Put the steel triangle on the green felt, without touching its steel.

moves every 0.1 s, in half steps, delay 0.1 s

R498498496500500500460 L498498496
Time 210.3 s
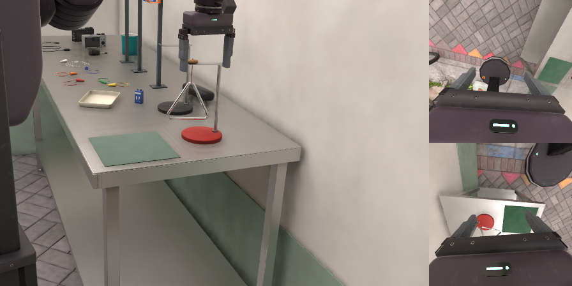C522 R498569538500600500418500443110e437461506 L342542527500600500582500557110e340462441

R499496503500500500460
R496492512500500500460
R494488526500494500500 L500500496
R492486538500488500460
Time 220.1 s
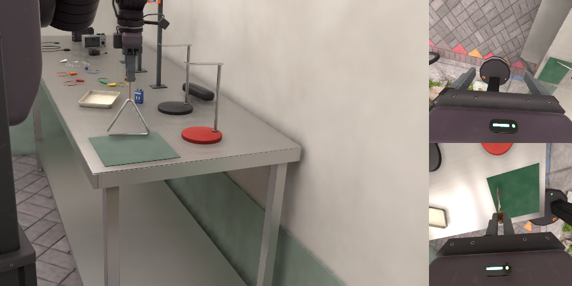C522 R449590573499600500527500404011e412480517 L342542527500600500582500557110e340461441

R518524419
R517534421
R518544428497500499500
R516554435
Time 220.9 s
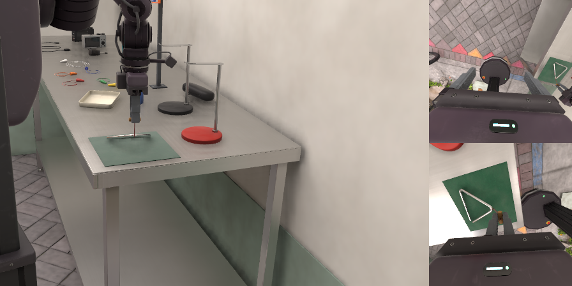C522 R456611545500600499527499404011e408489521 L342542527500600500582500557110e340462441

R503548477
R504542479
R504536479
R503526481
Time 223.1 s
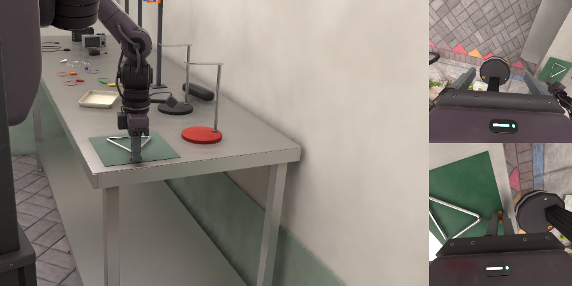C522 R458630538500600500527500404011e411503528 L342542527500600500582500557110e340462441

hold
hold
hold
R499496498
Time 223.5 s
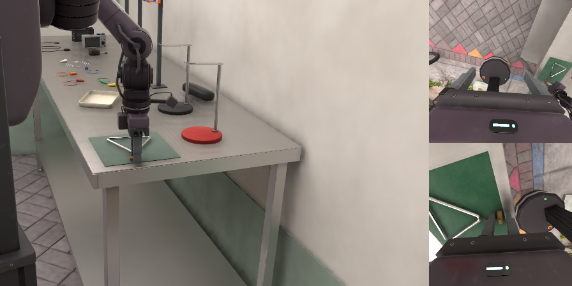C522 R458630538500600500527500404024e411503528 L342542527500600500582500557110e340462441

R499488498
R498474496500500500516e501478493
R497450493
R496428491
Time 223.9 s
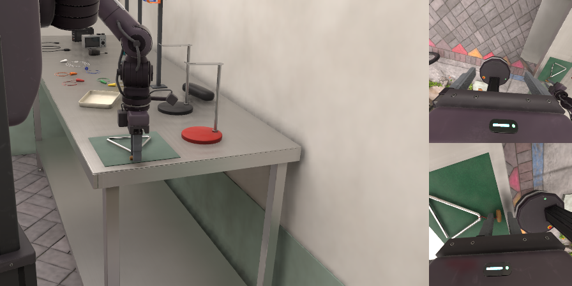C522 R458626538500600500527500404040e410498526 L342542527500600500582500557110e340462441

R494414485
R493414483
R496436484
R498460490
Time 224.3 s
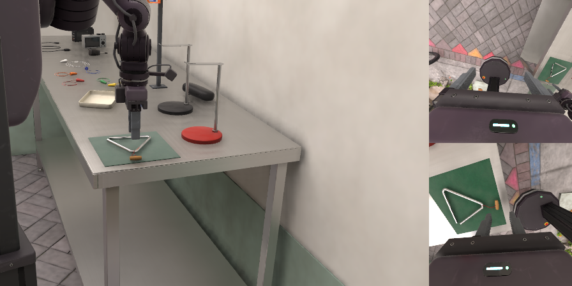C522 R456608535500600500527500404040e406485517 L342542527500600500582500557110e340462441

R498480494
hold
hold
hold
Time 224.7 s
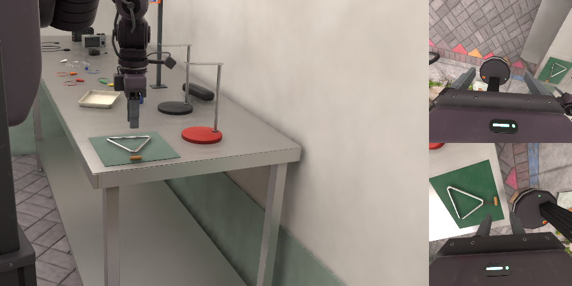C522 R456605534500600500527500404040e405484515 L342542527500600500582500557110e340462441

hold
hold
hold
hold
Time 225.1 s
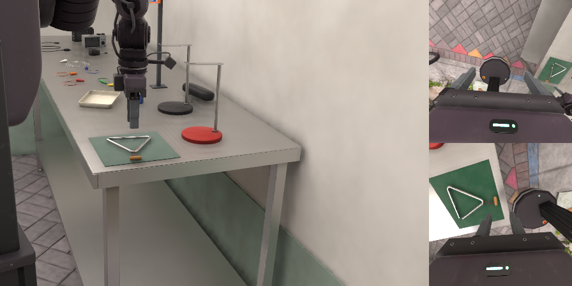C522 R456605534500600500527500404040e405484515 L342542527500600500582500557110e340462441

hold
hold
hold
hold
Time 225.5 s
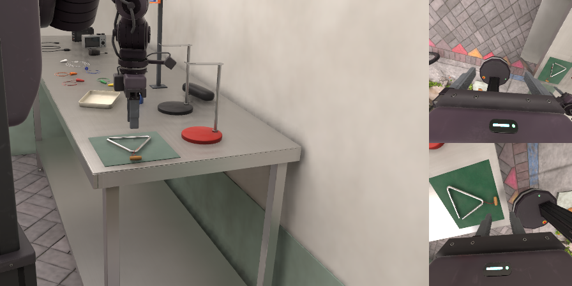C522 R456605534500600500527500404040e405484515 L342542527500600500582500557110e340462441

done
